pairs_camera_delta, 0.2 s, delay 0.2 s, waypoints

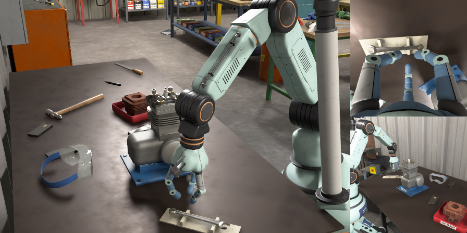R 31 208 1059, -7 92 39, -57 -35 74, 31, tips 0 -26 146, 20 11 146, -19 11 146. Base. Camera 711, 0 -91 -41

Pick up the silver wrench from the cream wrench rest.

position x=-8 y=+3 z=+4 rotation rx=+1.9 ry=-13.1 rz=-4.9 grip=-24 thumb thumb_x=+0 thumb_y=+3 thumb_z=+0 index index_x=-4 index_y=-3 index_z=-1 middle middle_x=+4 middle_y=-2 middle_z=-1 | base forward=+0 left=+0 turn_left=+0.0
